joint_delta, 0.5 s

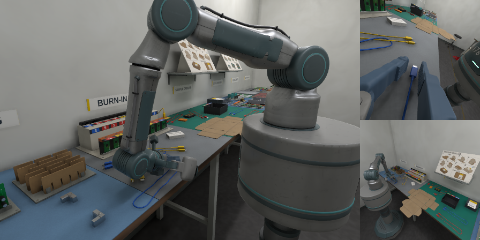R joints -50 68 100 -41 76 -14, 376 160 829, 6 -92 -39, -99 -10 9, 28. Torso joints 244. Base. Camera -16 713 1177, 54 -80 -27, -83 -56 0

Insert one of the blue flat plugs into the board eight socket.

R500517488500496504500 B500500500
